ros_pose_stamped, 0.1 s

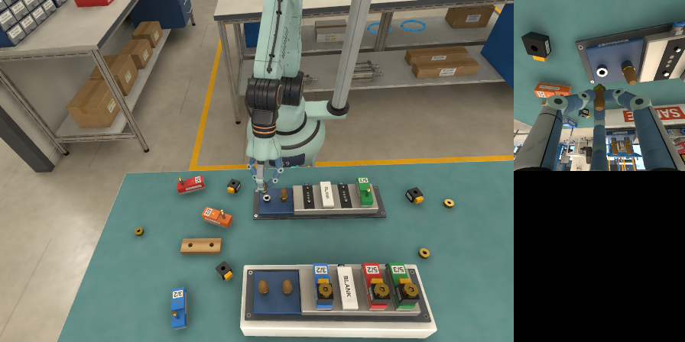R 345 -74 104, 35 -7 -93, 61 77 17, 15, tips 0 -15 146, 13 8 146, -13 8 146. Base. Camera 857 -22 758, -65 -8 -76, -3 100 -8
pose: {position: {x: 0.3448, y: -0.0739, z: 0.1037}, orientation: {x: 0.338, y: 0.924, z: 0.027, w: 0.179}}
gripper: {position: 0.0146}
thumb: {thumb_x: 0.0000, thumb_y: -0.0151, thumb_z: 0.1465}
index: {index_x: 0.0132, index_y: 0.0075, index_z: 0.1460}
middle: {middle_x: -0.0135, middle_y: 0.0079, middle_z: 0.1461}
base: {forward: 0.0000, left: 0.0000, turn_left: 0.000}

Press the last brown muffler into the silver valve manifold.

pose: {position: {x: 0.3415, y: -0.0690, z: 0.0887}, orientation: {x: 0.336, y: 0.925, z: 0.030, w: 0.175}}
gripper: {position: 0.0004}
thumb: {thumb_x: 0.0000, thumb_y: -0.0082, thumb_z: 0.1435}
index: {index_x: 0.0063, index_y: 0.0036, index_z: 0.1428}
middle: {middle_x: -0.0066, middle_y: 0.0031, middle_z: 0.1424}
